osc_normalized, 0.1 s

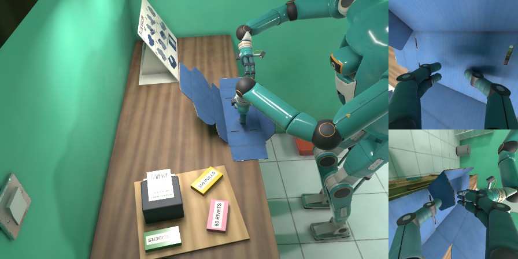R 475 -125 82, 0 88 -48, -1 48 88, 45, tips 0 -31 146, 12 30 146, -12 30 146. L 531 32 32, -1 -48 -88, -2 88 -48, 43, tips 0 30 145, 12 -31 147, -12 -31 147. Base. Camera 694 1060 907, 2 -73 -68, -100 3 -6

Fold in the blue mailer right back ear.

[0.066, -0.093, -0.008, -0.017, -0.062, 0.038, 0.29, 0.000, 0.000, 0.000, 0.000, 0.000, 0.000, 0.000, 0.000, 0.000, 0.000, 0.000, 0.000, 0.000, 0.000, 0.000, 0.04, 0.000, 0.000, 0.000, 0.000, 0.000, 0.000, 0.000, 0.000, 0.000, 0.000, 0.000, 0.000]
